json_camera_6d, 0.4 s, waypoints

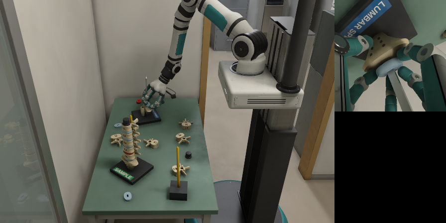R -108 -46 1732, -56 79 24, -77 -39 -50, 45, tips 0 -52 147, 28 -9 146, 12 16 146, -10 16 146, -29 -6 147. Base. Camera 1679, 0 -86 -51
{"arm": {"position": [-0.108, -0.046, 1.732], "rotation": [0.302, 0.463, -0.833, -0.772, -0.394, -0.499], "gripper": 0.045, "thumb": [0.000, -0.052, 0.147], "index": [0.028, -0.009, 0.146], "middle": [0.012, 0.016, 0.146], "ring": [-0.010, 0.016, 0.146], "little": [-0.029, -0.006, 0.147]}, "base": [0.000, 0.000, 0.000]}

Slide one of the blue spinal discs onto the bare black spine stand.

{"arm": {"position": [-0.109, -0.046, 1.732], "rotation": [0.302, 0.462, -0.834, -0.772, -0.394, -0.498], "gripper": 0.052, "thumb": [0.000, -0.057, 0.147], "index": [0.032, -0.010, 0.146], "middle": [0.015, 0.019, 0.146], "ring": [-0.012, 0.020, 0.146], "little": [-0.034, -0.007, 0.147]}, "base": [0.000, 0.000, 0.000]}
